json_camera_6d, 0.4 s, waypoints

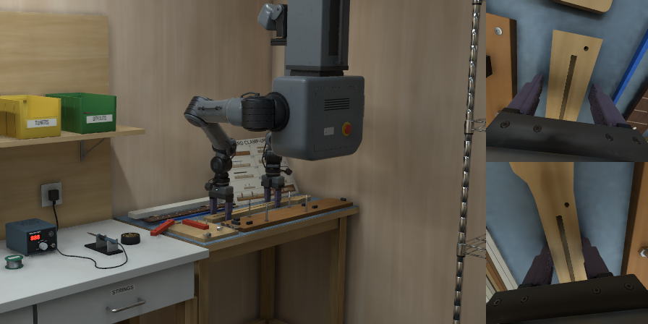R 128 179 3067, -1 99 16, 73 12 -67, 45. L -89 214 2837, -1 99 16, -73 -12 68, 73. Base. Camera 1588, 1 -99 -16
{"right": {"position": [0.128, 0.179, 3.067], "rotation": [0.682, -0.107, 0.723, 0.731, 0.119, -0.672], "gripper": 0.045}, "left": {"position": [-0.089, 0.214, 2.837], "rotation": [-0.686, 0.106, -0.719, -0.727, -0.119, 0.676], "gripper": 0.073}, "base": [0.000, 0.000, 0.000]}

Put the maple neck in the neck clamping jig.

{"right": {"position": [0.128, 0.179, 3.067], "rotation": [0.676, -0.113, 0.728, 0.737, 0.112, -0.667], "gripper": 0.035}, "left": {"position": [-0.089, 0.214, 2.836], "rotation": [-0.680, 0.115, -0.724, -0.733, -0.115, 0.670], "gripper": 0.033}, "base": [0.000, 0.000, 0.000]}
